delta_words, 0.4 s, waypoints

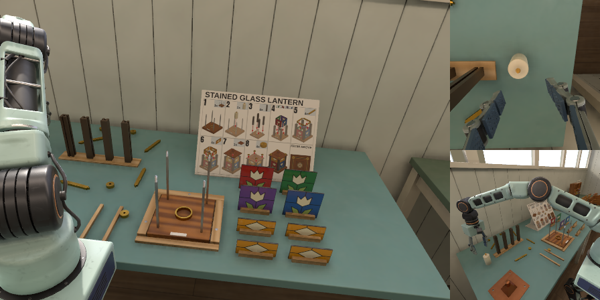R -621 516 980, -2 100 7, -98 0 -19, 70. Base. Camera 657, 4 51 86, 100 -8 0

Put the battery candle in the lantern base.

R right 9 down 1 near 21 tipnear 3 tipright 1 B500500500
